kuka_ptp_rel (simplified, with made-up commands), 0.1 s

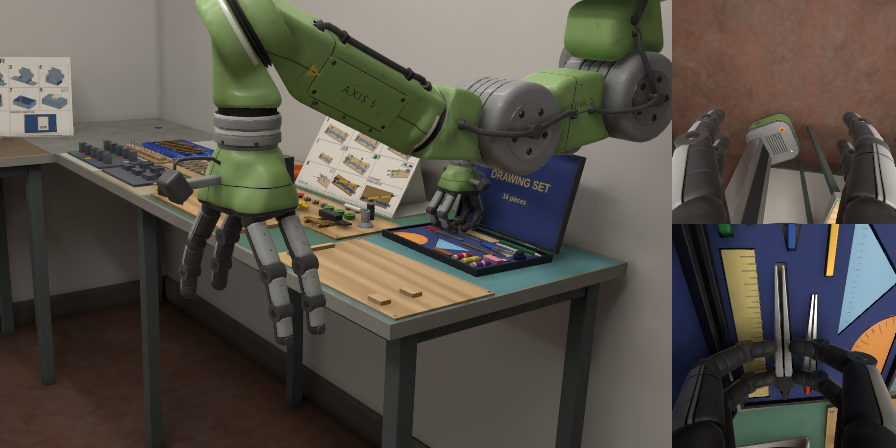R joints 46 20 14 58 147 113 41, 434 -538 6, 5 5 -100, 55 83 7, 10, tips 19 -14 130, 18 13 131, -18 16 131, -18 -16 131. L joints 54 -18 87 46 113 155 -143, 320 530 217, 0 0 -100, 92 -38 0, 126, tips 18 74 147, 18 -74 147, -18 -74 147, -18 74 147. Torso joints 776. Base. Camera -54 1159 495, 40 -88 -26, -91 -42 3

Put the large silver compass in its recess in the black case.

R: GRIP(0.0)
R: SET_thumb({thumb_x 0.0, thumb_y -1.5, thumb_z 0.1})
R: SET_index({index_x 0.0, index_y 1.5, index_z 0.5})
R: SET_middle({middle_x 0.0, middle_y 1.7, middle_z 0.1})
R: SET_ring({ring_x 0.0, ring_y -1.1, ring_z 0.0})
